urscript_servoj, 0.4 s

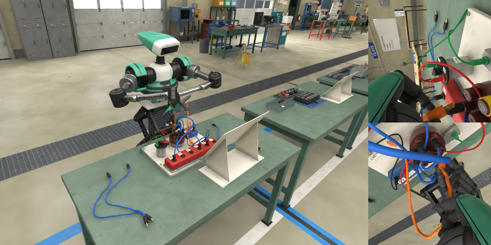R joints 86 50 -71 92 135 -97 137, 417 -84 324, -30 94 -14, -40 -26 -88, 72, tips 15 -12 123, 16 105 124, 6 44 75, -10 40 66, -21 39 59. L joints 92 16 -108 125 11 -64 27, 382 -137 173, 80 -1 -59, -1 100 -2, 2, tips 15 -36 124, 15 -60 126, 6 -45 62, -10 -43 56, -22 -42 51. Torso joints 285. Base. Camera 1427 -936 917, -67 57 -48, 63 78 4
servoj([1.5038, 0.8769, -1.2441, 1.6040, 2.3648, -1.6943, 2.3891]) # right
rq_move(65) # right
set_thumb([0.015, -0.012, 0.123]) # right
set_index([0.016, 0.105, 0.124]) # right
set_middle([0.006, 0.044, 0.075]) # right
set_ring([-0.010, 0.040, 0.066]) # right
set_little([-0.021, 0.039, 0.059]) # right
servoj([1.6027, 0.2854, -1.8822, 2.1887, 0.1893, -1.1230, 0.4796]) # left
rq_move(249) # left
set_thumb([0.015, -0.036, 0.124]) # left
set_index([0.015, -0.060, 0.126]) # left
set_middle([0.006, -0.045, 0.062]) # left
set_ring([-0.010, -0.043, 0.056]) # left
set_little([-0.022, -0.042, 0.051]) # left
set_torso([0.285])
set_base([0.000, 0.000, 0.0000])

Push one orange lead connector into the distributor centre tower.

servoj([1.5075, 0.8405, -1.2473, 1.5771, 2.3557, -1.6880, 2.3948]) # right
set_thumb([0.015, -0.012, 0.124]) # right
set_middle([0.006, 0.044, 0.074]) # right
set_little([-0.021, 0.039, 0.060]) # right
servoj([1.6051, 0.3271, -1.8904, 2.1995, 0.1794, -1.0932, 0.4734]) # left
rq_move(255) # left
set_thumb([0.018, -0.063, 0.113]) # left
set_index([0.021, -0.031, 0.113]) # left
set_base([0.000, 0.000, 0.0001])
